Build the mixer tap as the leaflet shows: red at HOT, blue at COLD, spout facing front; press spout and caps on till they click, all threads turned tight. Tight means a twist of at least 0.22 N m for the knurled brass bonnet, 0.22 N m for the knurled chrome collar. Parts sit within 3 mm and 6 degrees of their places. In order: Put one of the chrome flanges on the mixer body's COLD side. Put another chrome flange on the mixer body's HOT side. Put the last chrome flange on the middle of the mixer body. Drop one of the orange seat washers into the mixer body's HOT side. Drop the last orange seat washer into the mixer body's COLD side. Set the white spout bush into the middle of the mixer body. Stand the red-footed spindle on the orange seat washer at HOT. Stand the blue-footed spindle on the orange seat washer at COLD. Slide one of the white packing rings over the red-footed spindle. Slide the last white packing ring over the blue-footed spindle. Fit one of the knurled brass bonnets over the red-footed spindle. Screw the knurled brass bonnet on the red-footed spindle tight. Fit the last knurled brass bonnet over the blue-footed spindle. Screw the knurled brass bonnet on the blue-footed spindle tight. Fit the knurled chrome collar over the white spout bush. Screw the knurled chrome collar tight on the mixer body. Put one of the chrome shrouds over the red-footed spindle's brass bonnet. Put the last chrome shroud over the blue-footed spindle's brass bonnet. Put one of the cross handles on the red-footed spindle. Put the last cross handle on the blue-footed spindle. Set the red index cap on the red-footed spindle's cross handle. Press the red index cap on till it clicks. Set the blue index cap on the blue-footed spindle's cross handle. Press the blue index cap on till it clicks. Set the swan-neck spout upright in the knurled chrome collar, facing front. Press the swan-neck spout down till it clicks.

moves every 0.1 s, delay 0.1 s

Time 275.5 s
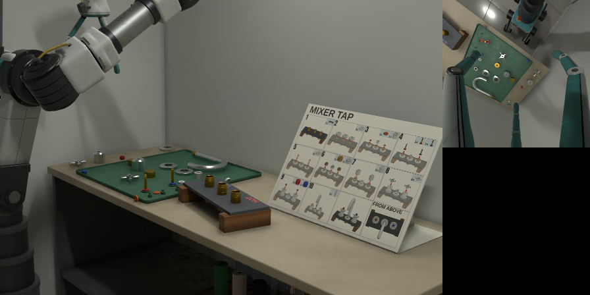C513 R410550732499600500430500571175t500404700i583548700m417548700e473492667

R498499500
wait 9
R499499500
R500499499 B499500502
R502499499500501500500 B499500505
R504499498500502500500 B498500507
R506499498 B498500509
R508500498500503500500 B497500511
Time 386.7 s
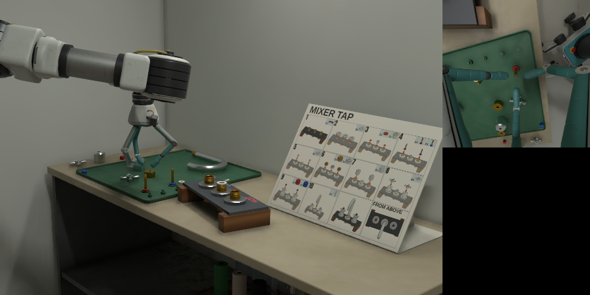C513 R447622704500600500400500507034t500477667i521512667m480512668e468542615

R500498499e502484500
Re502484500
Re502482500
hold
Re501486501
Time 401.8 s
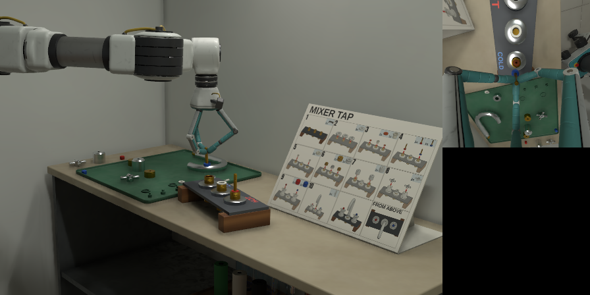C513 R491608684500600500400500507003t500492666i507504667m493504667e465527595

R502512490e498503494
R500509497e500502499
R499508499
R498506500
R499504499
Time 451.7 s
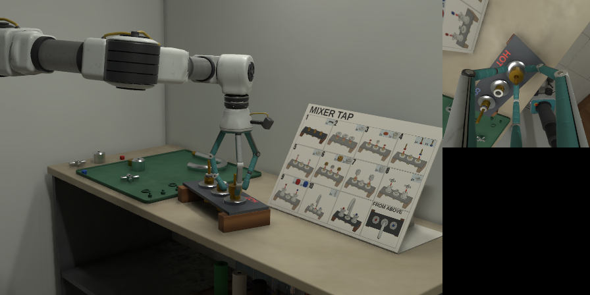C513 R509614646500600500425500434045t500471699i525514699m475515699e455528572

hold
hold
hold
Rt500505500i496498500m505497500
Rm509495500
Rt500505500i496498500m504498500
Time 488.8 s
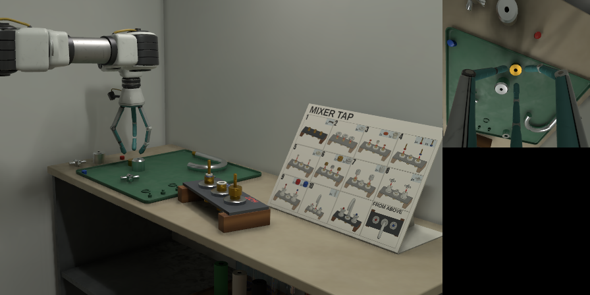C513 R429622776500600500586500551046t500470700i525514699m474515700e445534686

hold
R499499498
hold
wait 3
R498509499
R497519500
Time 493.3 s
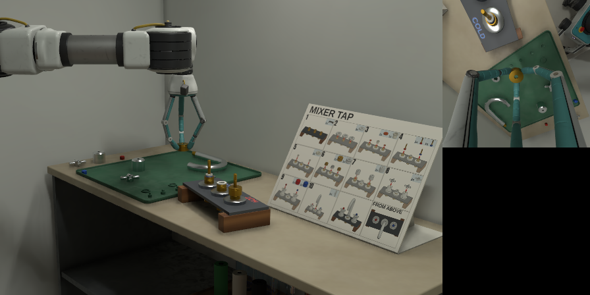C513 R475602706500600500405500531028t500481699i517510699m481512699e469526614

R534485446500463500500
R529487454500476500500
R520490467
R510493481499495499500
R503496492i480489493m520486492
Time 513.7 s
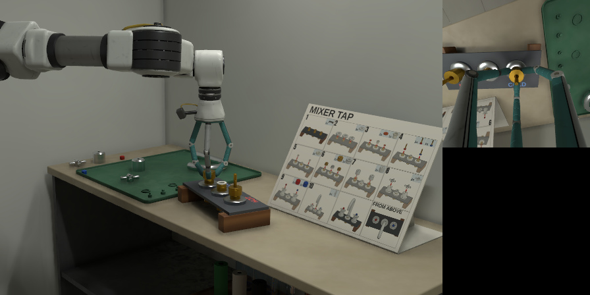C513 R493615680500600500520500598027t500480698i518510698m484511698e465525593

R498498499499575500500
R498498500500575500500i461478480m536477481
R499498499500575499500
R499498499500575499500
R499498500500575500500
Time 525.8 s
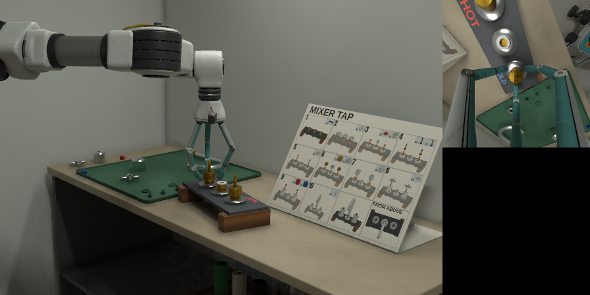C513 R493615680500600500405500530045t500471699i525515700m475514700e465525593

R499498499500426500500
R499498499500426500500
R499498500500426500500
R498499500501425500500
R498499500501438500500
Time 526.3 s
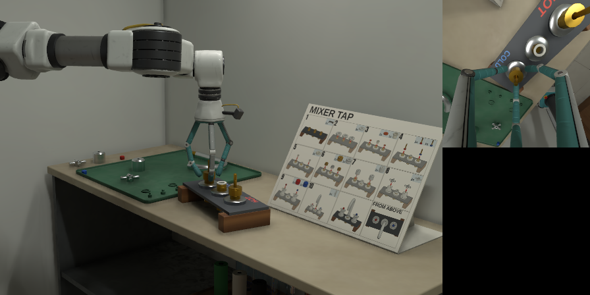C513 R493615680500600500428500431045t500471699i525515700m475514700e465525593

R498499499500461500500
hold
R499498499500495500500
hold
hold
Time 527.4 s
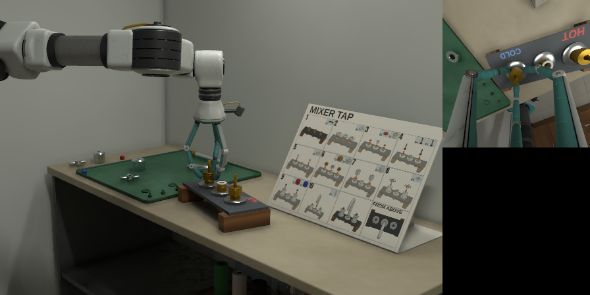C513 R493615680500600500465500406034t500478699i521512699m480512699e465525593

Rt500506498i492496497m508495497
Rt500517495i481489493m520488492
Rt500521493i477487490m524486489
Rt500522492i474484488m528484488
Ri474484489
Rt500521493
hold
R499498499500504500500
R499498499500523499500
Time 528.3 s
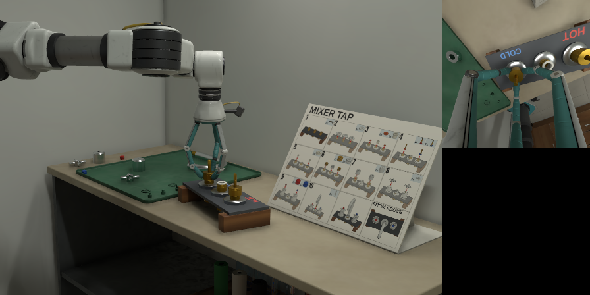C513 R493615680500600500465500406028t500480698i517511698m482510699e465525593

R499498499500545499500t500523492i473483487m529483487
R499498499500562499500t500526491i469481485m533481485
R499498499500569500500t500529489i465478482m536479482
R499498499500572500500t500530488i463477481m538477481
R499498499500573500500
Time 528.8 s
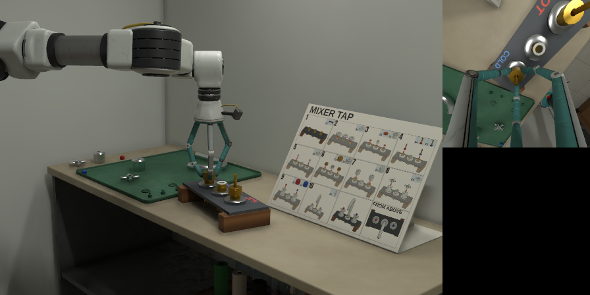C513 R493615680500600500413500451027t500480698i517510698m483511698e465525593

R499498499500573500500
R499498499500572500500
R499498499500572500500
R499498499500572500500t500522493i471482487m529481487
R499498499499572500500t500519494i474483489m526483489
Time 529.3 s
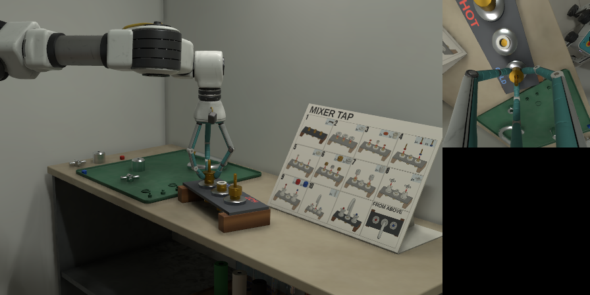C513 R493615680500600500409500541027t500481698i517511698m483511699e465525593

R499498500499572500500t500521493i472482487m528482487
R499498500499572500500t500525491i467480484m532480484
R499498499500572499500t500528490i463478482m535477482
R499498499500572499500t500526490i465480483m533478484
R499498499500572499500t500520494i472484488m525483489
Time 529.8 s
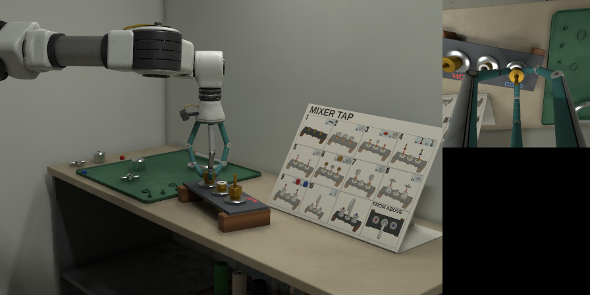C513 R493616680500600500499500600027t500481698i518510699m484511698e465525593

R499498499500573500500t500523492i468482486m529481487
R499498499500573500500t500526490i465480483m532478484
R499498499500572500500t500530488i461478480m536476481
R499498499500568500500
R499498499500549500500
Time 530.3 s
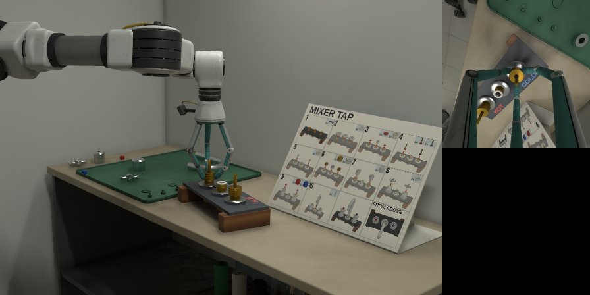C513 R493616680499600500586500552027t500480698i518510698m484511698e465525593

R499498499500527500500
hold
hold
hold
hold
R499498500500516499500t500538483i451473471m545471473
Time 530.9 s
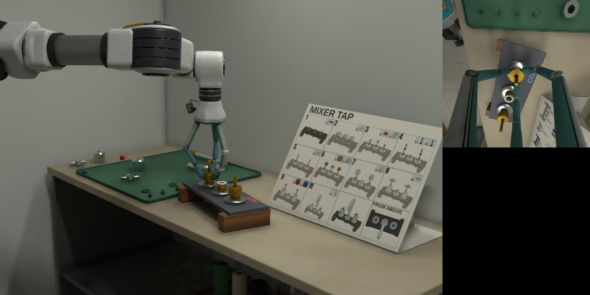C513 R493616680499600500598501521027t500480698i518510698m484511698e465524593

R499498500500529499500t500540482i449472469m547470471
R499498500500528500500t500541482
R499498500500517500500i449472469m548469471
hold
hold
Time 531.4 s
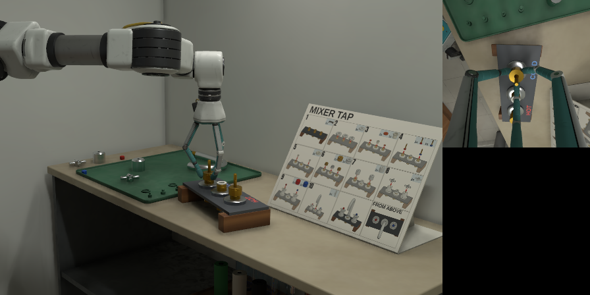C513 R493616680500600500600500495026t500481698i517510698m484511698e465524593

hold
hold
R499498500500516500500
R499498500500529500500
R499498500500528500500
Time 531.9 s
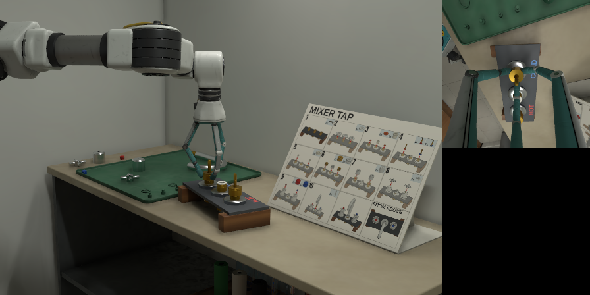C513 R493616680500600500599500490026t500481698i517510698m484511698e465524593

R499498500500517500500
hold
Ri447473468m546468470
hold
hold
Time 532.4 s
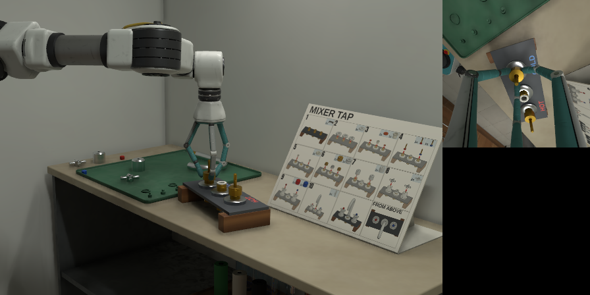C513 R492616680500600500594500466026t500480698i518510698m485511698e465524593

R499498500500516500500
R499498500500529500500m545467471
R499498500500528500500
R500498500500517500500
hold
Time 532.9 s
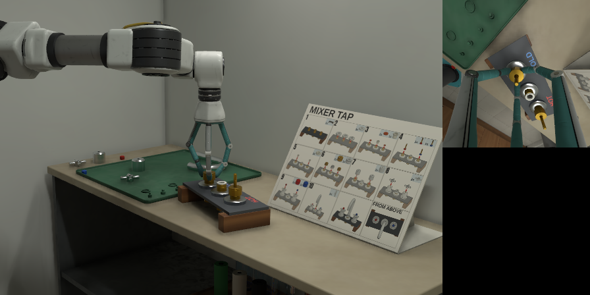C513 R492616680500600500583500444026t500480698i518509698m485511698e465524593

Rt501541481i446475468m544466471
hold
R499498499
R499498499500505500500
R499498499500514500500t501541482i447476469m545464471
R499498499500517500500
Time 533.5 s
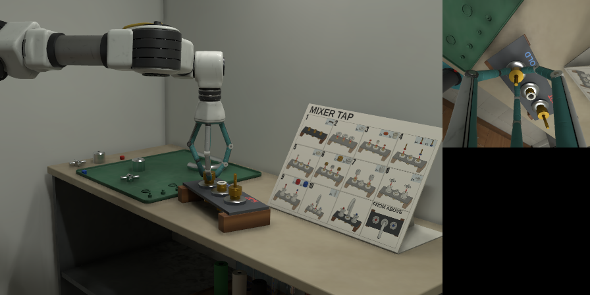C513 R493616680499600500581501441026t500480698i518509698m485512698e465524593

Rt501541482i446478469m543463471
R499498499500506499500t501541482i445480469m542461471
hold
Rt501541482i444481469m541459471
R499498499500501500500
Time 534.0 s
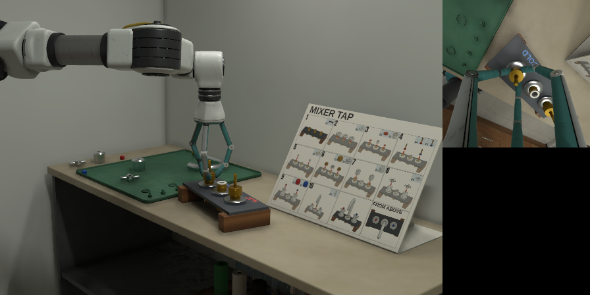C513 R493616680500600500571500430026t500481698i519507698m486514698e465524593

R499498499500502500500t501541481i443482468m541458470
R499498499500509500500
R499498499500516500500t501541481i443483468m540458470
R499498499500516500500
Rt501541481i443484468m540457470
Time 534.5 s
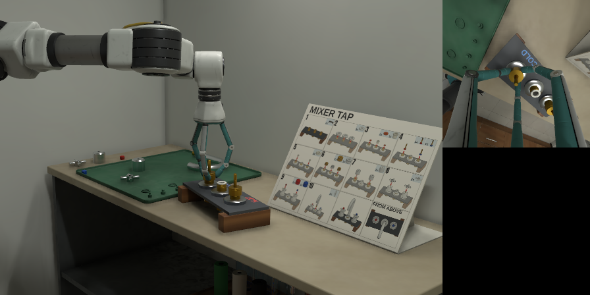C513 R493616680500600500566500425026t500481698i518507698m485513698e465524593

Rt501541482m540456470
Rt501541482
Rt501541482i442485469m539455470
Rt501541482
Rt501521492i470489488m524479488
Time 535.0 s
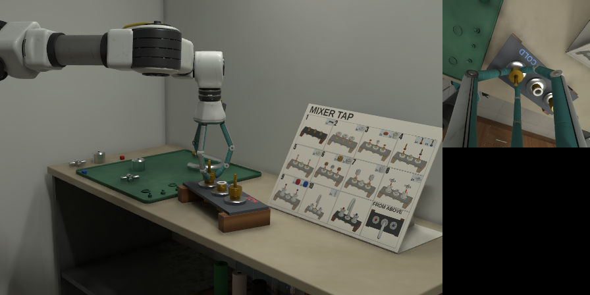C513 R493616680500600500560500420026t500481698i518507698m485513698e465524593

Rt500501500i500499500m501500500
Rt500499500i501500500m500501500
Rt500499500i501502500m499500500
Rt500499500i500502500m498500500
Rt500499500i501502500m498500500
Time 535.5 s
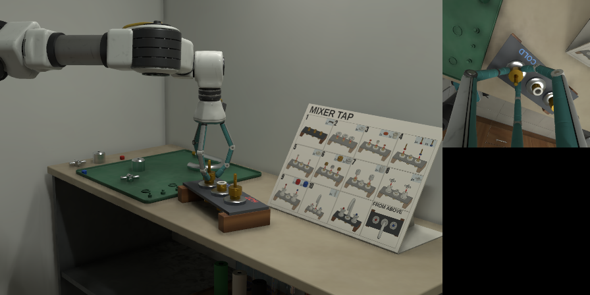C513 R493616680500600500559500419031t500477698i521508698m484515699e465524593

Rt500495500i504504500m493502500
Rt500493501i504505501m493501501
Rt500495501i503504501m494500501
Rt500499501
Ri501501500
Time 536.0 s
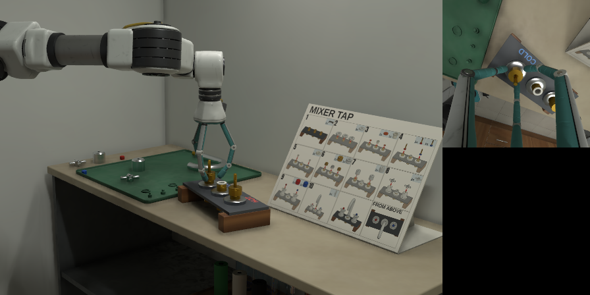C513 R493616680500600500559500419043t500471699i524513699m477516699e465524593

Ri501501500m499500500
R498492500
R498482500
R499468500
R499456502
R498456509500494500500
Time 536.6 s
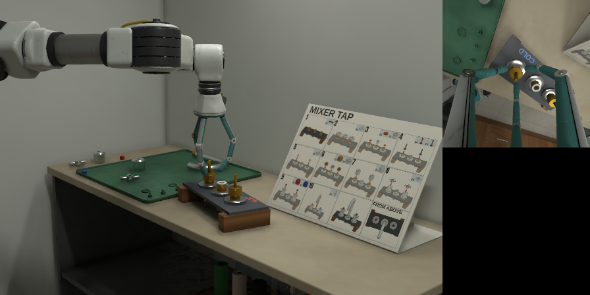C513 R493611680500600500559500419046t500471699i525514699m475515700e465523593

R498466523500485500500
R498483535500472500500
R498497542500459500500e509548542
R498508543500450500500e506545544
R498515541500445500500e503539543
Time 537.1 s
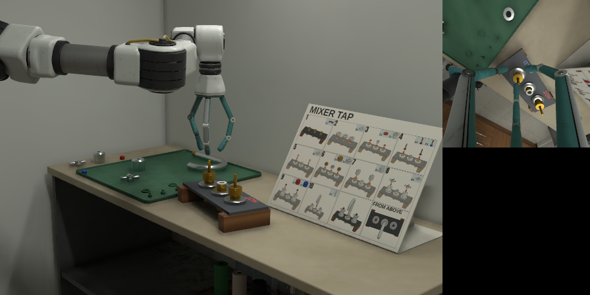C513 R493600691499600500582501443046t500471699i525514699m475515700e467533601

R498520539500443500500e501534542
R498522537500443499500
R498523537500443499500
R498523537500443499500
R498525539500443500500
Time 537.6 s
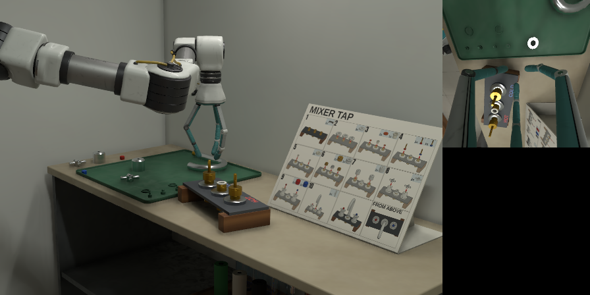C513 R493609708499600500598501521046t500471699i525514699m475515700e468547618

R498527543500443500500
R498527543501451500500
R498525540501463499500
R498518529501477499500
R498510516
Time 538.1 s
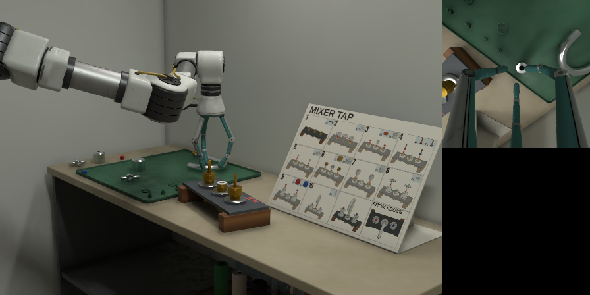C513 R492621725499600499562501579046t500471699i525514699m475515700e464556636

hold
R498499500
hold
hold
R499499500500495500500
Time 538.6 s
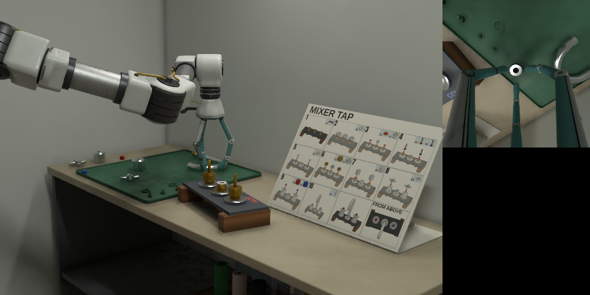C513 R492622728500600500556500583046t500471699i525514699m475515700e463558641

R499500500500489500500
R498502499500482500500
R498502499500479500500
R498502499500477500500
R498502499500476500500
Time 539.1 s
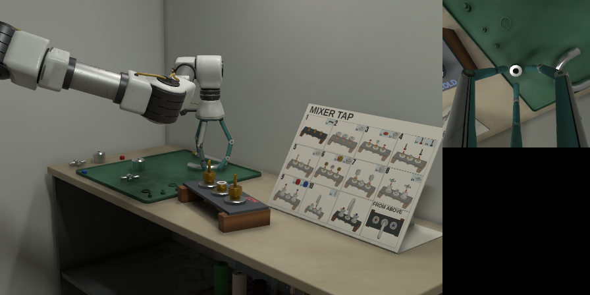C513 R492623728500600499539501592046t500471699i525514699m475515700e463558640

R498503499500476500500
R499504499500476500500
R499506499500479500500e500498499
R499510499500482500500
R498515499500488500500
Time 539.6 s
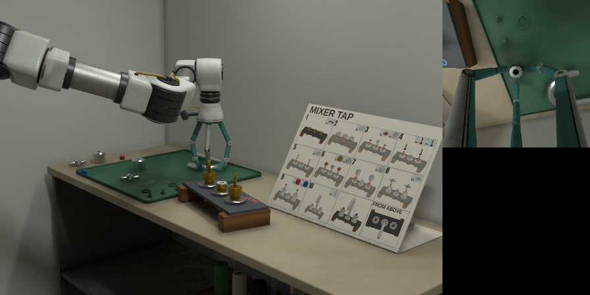C513 R492626728500600499507501600046t500471699i525514699m475515700e463558640

R498518499
R498514499
R499507500
hold
hold
